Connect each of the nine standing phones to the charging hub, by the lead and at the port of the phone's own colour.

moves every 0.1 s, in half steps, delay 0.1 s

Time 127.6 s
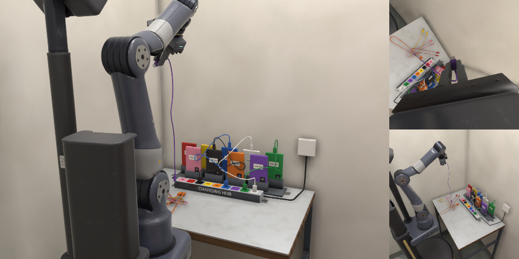C513 R466514566457576549438436545015e458507471

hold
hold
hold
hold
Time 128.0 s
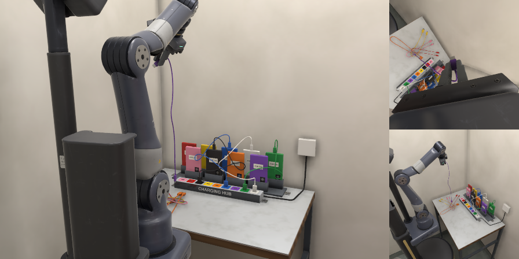C513 R466514566457576549438436545015e458507471

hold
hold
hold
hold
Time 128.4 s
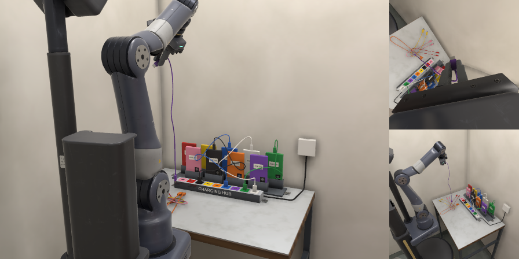C513 R466514566457576549438436545015e458507471

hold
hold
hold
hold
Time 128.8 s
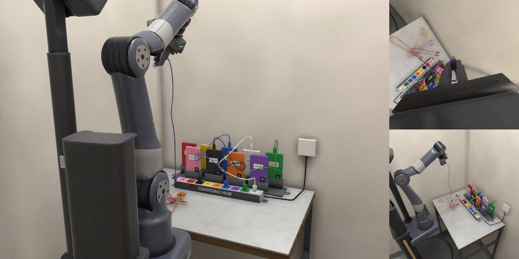C513 R466514566457576549438436545015e458507471

R520512490489508501500
R541524479479518502500
R563538469475532500500
R579550461471542492500
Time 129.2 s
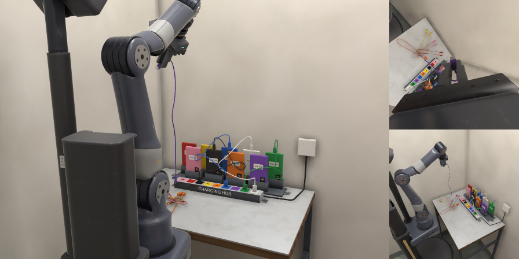C513 R472518563461580545444441557015e457507471

R586560457472546485500
R592566464473544478500
R589574476477534474500
R586582491482524471500
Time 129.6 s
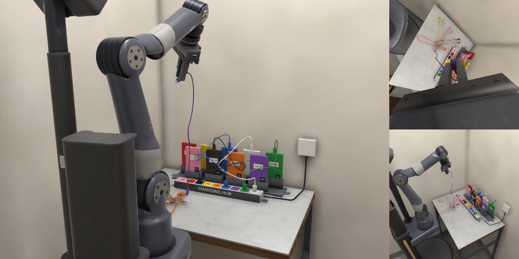C513 R491531555484592537461460583015e455508470

R577588509491510466500
R568590523497496463500
R560590532502486461500
R557592540509480457500
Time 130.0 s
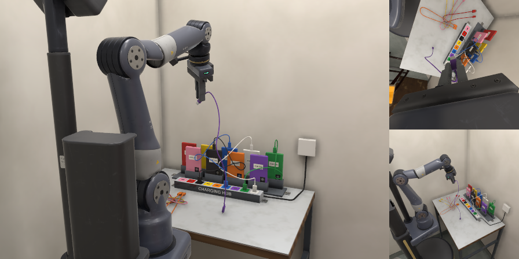C513 R507551558509594532457475587015e456508470

R549588542516478453500
R547588543519476450500
R541582540521476449500
R539580536522476450500
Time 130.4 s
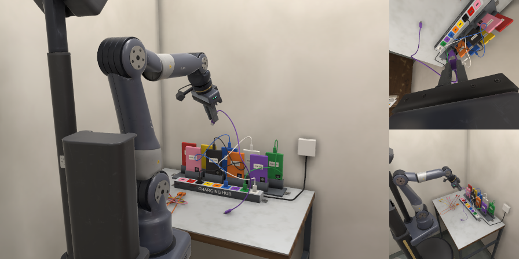C513 R518570567534583545437484576015e456508469

R537582537522476455500
R537584537518476461500
R535590536514474470500
R534592534507474478500
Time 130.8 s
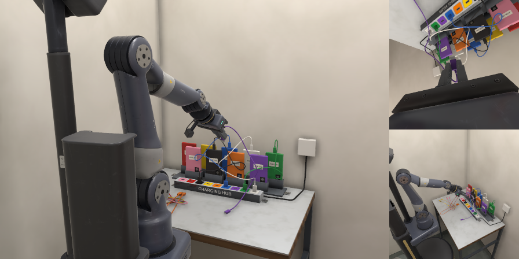C513 R526588575547562562422497562015e463506480

R534596534502476486500
R533596533498480492500
R531596529498482501500
R530596527497484508500
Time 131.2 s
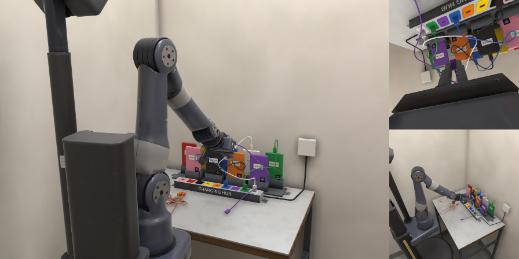C513 R534609582541558570413504548015e480510502

R525594521492492511500
R515586512489498510500
R505562506490500507500
R503540501494500505500
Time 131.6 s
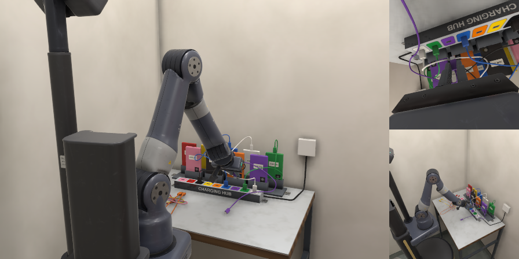C513 R538628587533564569410500543015e493518516

R499520498
R499508498
hold
hold
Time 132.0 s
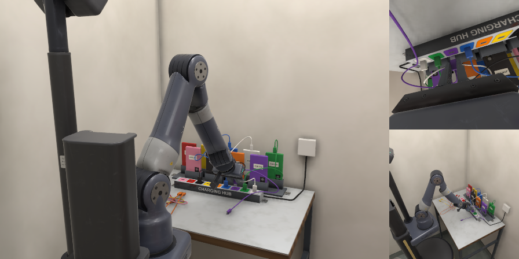C513 R538633587532566568410499543015e495519518

hold
hold
hold
hold
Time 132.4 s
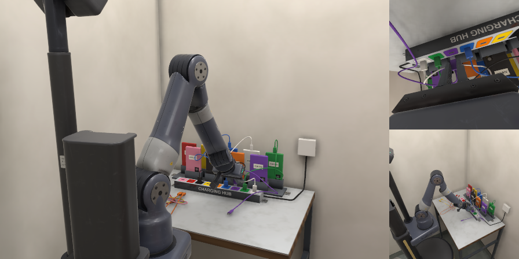C513 R538633587532566568410499543015e495519518

hold
hold
R499498498
hold
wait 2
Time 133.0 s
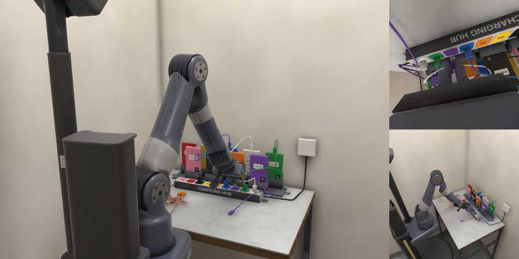C513 R538632587532566568410499543015e495519518

R500506500
R500512500502500499500
R500514500
R501512497
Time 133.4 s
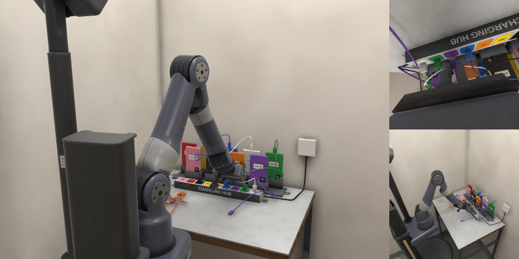C513 R538635587532566568410499543015e496520519

R501512497
R500512500
R500516500
R500522500
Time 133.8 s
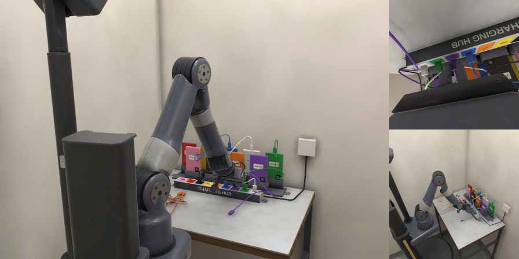C513 R538636587532565569410499543015e497521521

R500528500
R500532500
hold
hold
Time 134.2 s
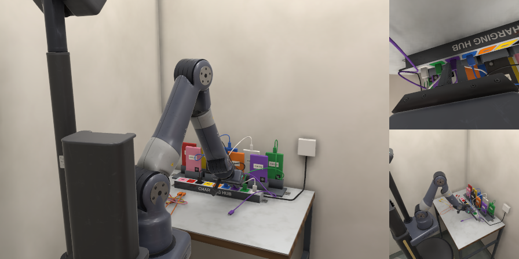C513 R538638587533563570410500543015e499523522

R500518500
R500508500
R500502500
R500496500
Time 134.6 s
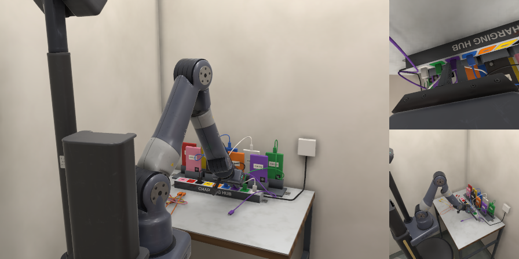C513 R538638587532565569410499543015e498522521

hold
hold
R499494498502500499510
R499494498502500499508
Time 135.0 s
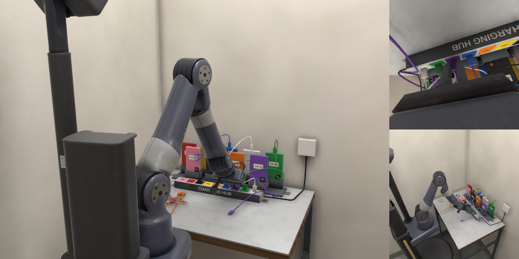C513 R538637587532565568410499543017e498522521

hold
hold
R501498497500500500503
R495490487
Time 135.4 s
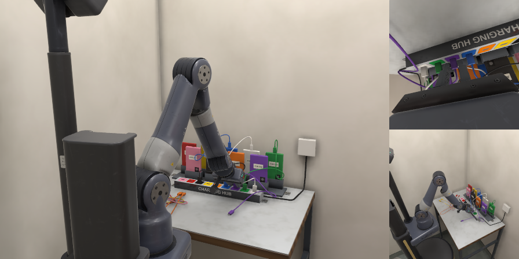C513 R538637587532565569410500543023e497521521

R489478474498502501500
R482464462490504498495
R481458456481506494500
R485466458469510496500
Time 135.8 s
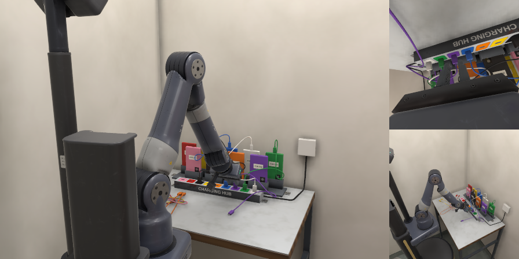C513 R535630579536569563411504546021e489515512

R495476460457514500500
R500482462453516504500
R505488461451516510500
R507492465453516518500
